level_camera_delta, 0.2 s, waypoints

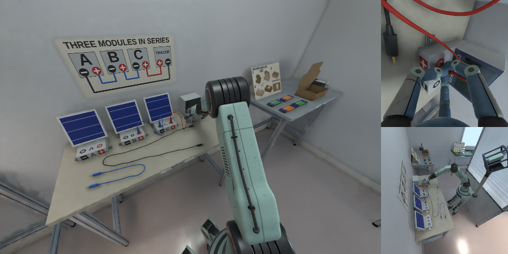R 15 520 785, -28 65 71, 1 -74 67, 0, tips 0 0 138, 11 1 145, -9 6 144. Base. Camera 1443, 0 63 77, 100 0 0

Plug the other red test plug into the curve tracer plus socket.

R500511499499500500524t500512491i468487472m529483474 B500500500
